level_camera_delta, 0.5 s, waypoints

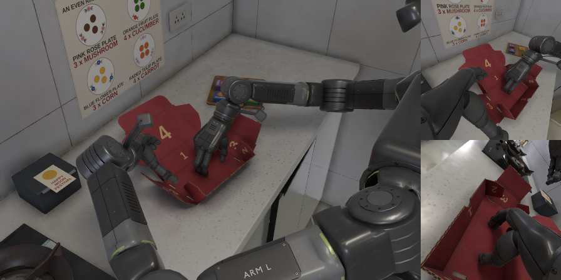R 10 760 854, -1 100 0, -67 0 -74, 63, tips 15 7 124, 24 86 125, 6 85 125, -10 40 66, -22 39 59. L -102 616 706, 64 73 26, 39 -2 -92, 96, tips 15 23 117, 21 -117 118, 4 -117 119, -12 -118 115, -28 -115 95. Base. Camera 777, 0 62 79, 100 0 0

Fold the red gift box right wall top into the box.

R504517502502500498501t500501500i500501500m500500501r500500500l500500500 L502518536489464478500t500501500i500500500m500500500r500500500l500500500 B500500500
